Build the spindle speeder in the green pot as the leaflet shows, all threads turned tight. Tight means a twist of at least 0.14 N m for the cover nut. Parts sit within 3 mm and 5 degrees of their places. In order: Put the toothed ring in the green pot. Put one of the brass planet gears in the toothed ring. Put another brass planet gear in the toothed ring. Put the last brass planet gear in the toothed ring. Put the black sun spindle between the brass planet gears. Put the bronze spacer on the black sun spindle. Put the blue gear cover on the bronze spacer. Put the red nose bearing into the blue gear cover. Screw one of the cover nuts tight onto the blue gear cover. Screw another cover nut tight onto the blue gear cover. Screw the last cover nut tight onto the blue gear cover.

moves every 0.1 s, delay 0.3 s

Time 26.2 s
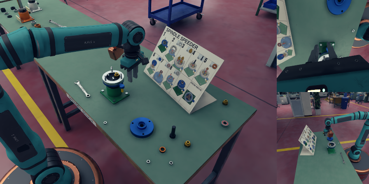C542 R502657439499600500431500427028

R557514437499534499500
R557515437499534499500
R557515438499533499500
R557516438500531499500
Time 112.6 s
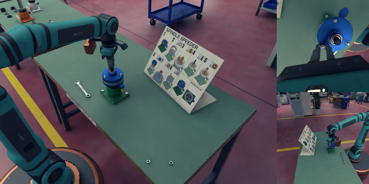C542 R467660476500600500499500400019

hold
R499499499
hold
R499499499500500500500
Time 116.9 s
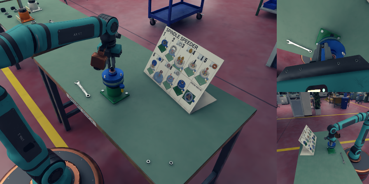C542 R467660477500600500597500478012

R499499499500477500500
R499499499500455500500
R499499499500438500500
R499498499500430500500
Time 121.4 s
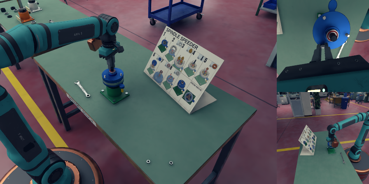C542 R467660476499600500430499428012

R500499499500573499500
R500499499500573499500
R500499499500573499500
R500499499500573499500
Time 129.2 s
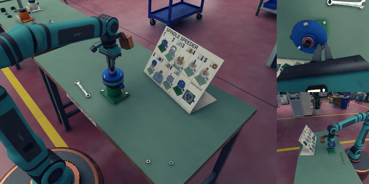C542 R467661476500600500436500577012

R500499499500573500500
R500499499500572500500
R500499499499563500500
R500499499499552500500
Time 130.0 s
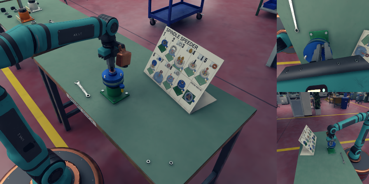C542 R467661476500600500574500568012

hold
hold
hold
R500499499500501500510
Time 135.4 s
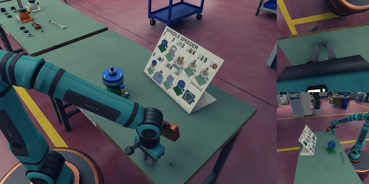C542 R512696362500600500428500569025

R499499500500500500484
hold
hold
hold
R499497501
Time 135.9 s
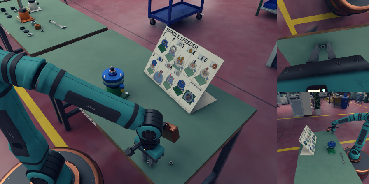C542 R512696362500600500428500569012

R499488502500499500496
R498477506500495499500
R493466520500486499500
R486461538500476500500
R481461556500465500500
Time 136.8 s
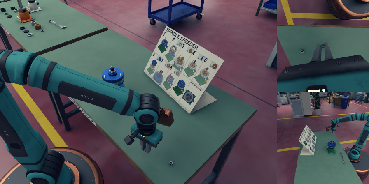C542 R508683375500600499411501546012

R477474567501444501500
R478474565501444501500
R478475564501444501500
R478475565501444501500
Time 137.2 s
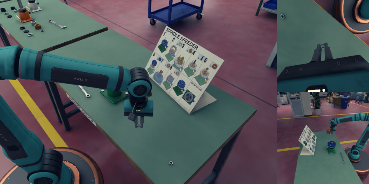C542 R501673397501600499401500488012

R478475566501445501500
R478474569501444501500
R477473571501445500500
R476472574501447500500
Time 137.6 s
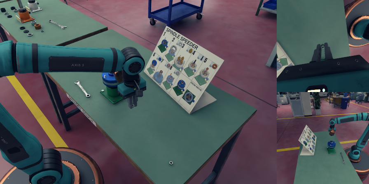C542 R494665418500600499427500432012

R475473574501451500500
R477481570500460501500
R480490561500469501500
R485502543501481501500
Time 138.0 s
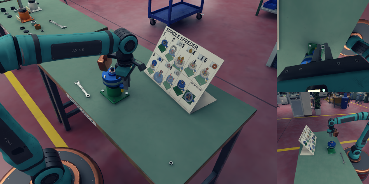C542 R486656444501600500485500401012

R491509526
R495510512
hold
hold
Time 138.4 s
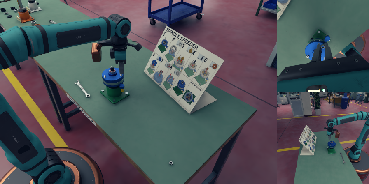C542 R481654460500600500512500401012

hold
hold
hold
hold
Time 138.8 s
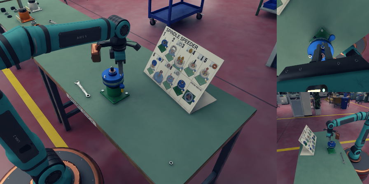C542 R480656462500600500513501401012

R500499499
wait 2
R500501498
R500503498
R500504498
R500504499
R499505499
R499505499
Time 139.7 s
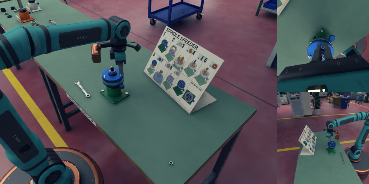C542 R480657461500600501513501401012

R499505499
R499506499499504500500
R499506499499523500500
R499505499499545500500
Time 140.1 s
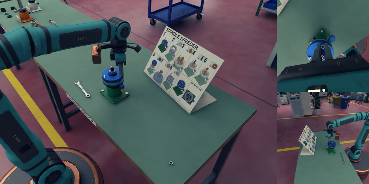C542 R480658461500600501513501401012

R499504500500563500500
R499504499500570500500
R500502499500573500500
R500500499500574499500
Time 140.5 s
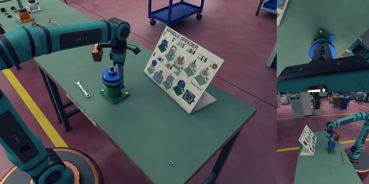C542 R480659461500600500475500403012

R499499499500574499500
R499499499500574499500
R500498499500573499500
R500498499500573499500
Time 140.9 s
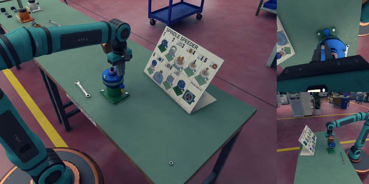C542 R480660461499600500412499453012

R500498499500573499500
R500498499500574499500
R500498499500574499500
R500498499500574499500
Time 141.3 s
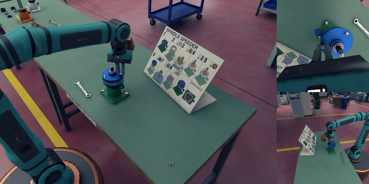C542 R480660461499600500410500543012

R500498499500573499500
R500498499500573500500
R500498499500573500500
R500498499499573500500
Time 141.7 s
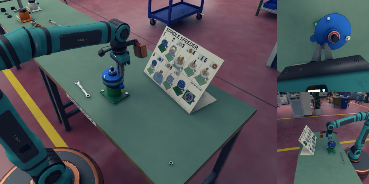C542 R480660461500600500461500592012

R500498499499574500500
R500498499499574500500
R501498499499574500500
R501499499499573500500
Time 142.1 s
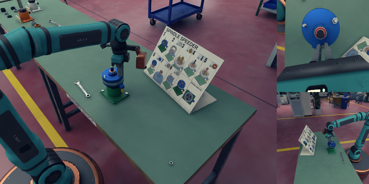C542 R480660462500600501542500591012

R501499499499573500500
R501499499500573500500
R500499499500572500500
R500498499500555500500
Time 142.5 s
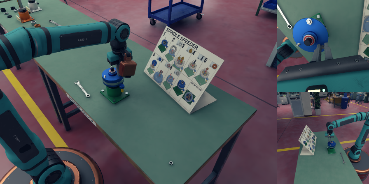C542 R480660462500600500598500520012

R500498499500532500500
hold
R500498499500504500500
hold
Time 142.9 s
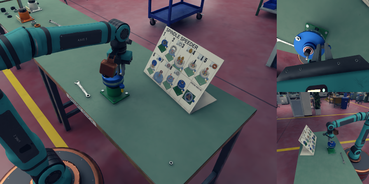C542 R480660462500600500594500465012

hold
hold
R500498499500499500510
R500498499500499500507
hold
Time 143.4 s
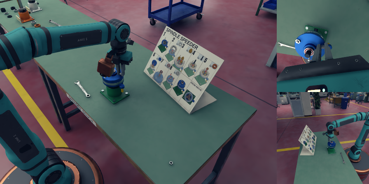C542 R480660462500600500592500462012

hold
R499499499500491500500
R499499499500470500500
R499498499500449500500
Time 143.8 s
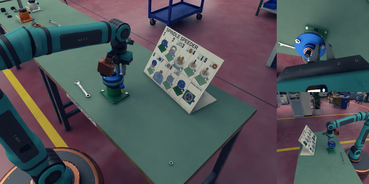C542 R480660462500600500593500462019

R499498499500435499500
R500499499500429499500
R499499499500427499500
R499499499500427500500
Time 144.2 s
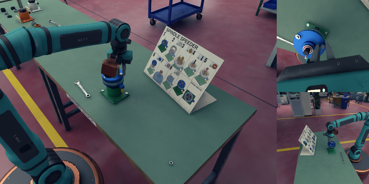C542 R480660461500600500600500506019

R499499500500426500500
R500499500500426500500
R500499500500426500500
R499499499500427500500
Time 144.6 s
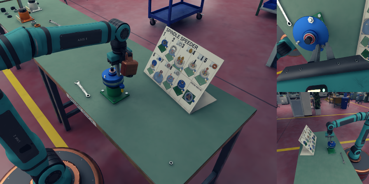C542 R480660461500600500571500571019

R499499499501427500500
R499499499501427500500
R499499499501427500500
R499499499500427500500
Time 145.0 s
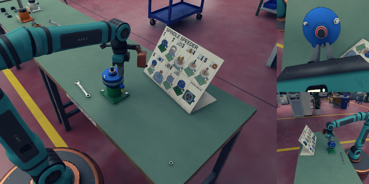C542 R480660462500600499495501600019

R499499499500426500500
R500499499500426500500
R500499499501426500500
R500499499501427500500
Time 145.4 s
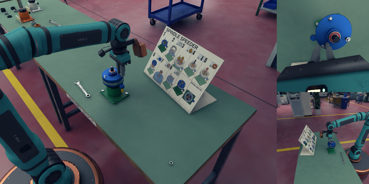C542 R480660461500600500423500564019

R499499499500427501500
R499499500500427500500
R499499500500427500500
R500498500500427500500
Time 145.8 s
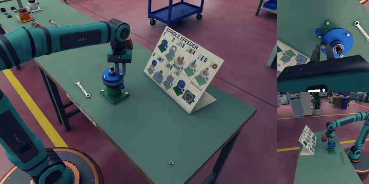C542 R480660461500600500401500486019

R500498499500426500500
R500499499500426500500
R499499499500432500500
R499499499499452500500
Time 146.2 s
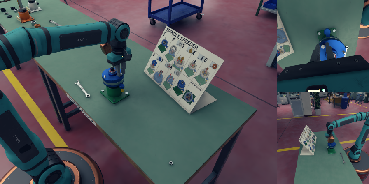C542 R480660461500600500443500418019

R499499499499474500500
hold
hold
hold
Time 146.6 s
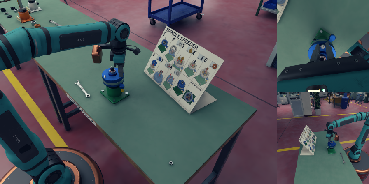C542 R480660461500600500509500400019

R500499500500500500489
hold
hold
hold
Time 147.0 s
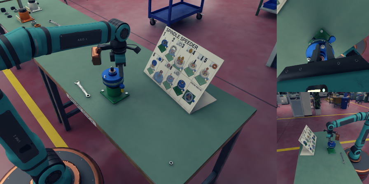C542 R480660461500600500514500401019

hold
R499499499500515500500
R499499499500537500500
R499499499500557500500
R499499499500568500500
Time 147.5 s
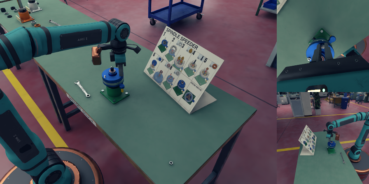C542 R480660462500600500511500401012

R499499499500572500500
R500499499500573500500
R500499500500573499500
R500499500500573499500
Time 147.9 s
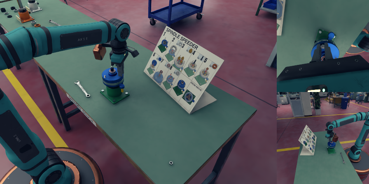C542 R480660461500600499445499417012

R500499500500573499500
R500499500500573499500
R500499500500574499500
R500499500500574499500
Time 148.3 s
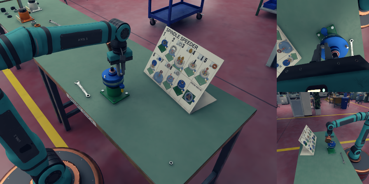C542 R480660461499600499403499474012

R500499500500574499500
R500499500500573499500
R500499500500573499500
R500499500499573499500
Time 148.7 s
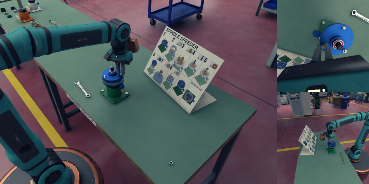C542 R480660461499600500422499563012

R501499500499573499500
R501499499499573499500
R501499499499574499500
R501499499500574499500
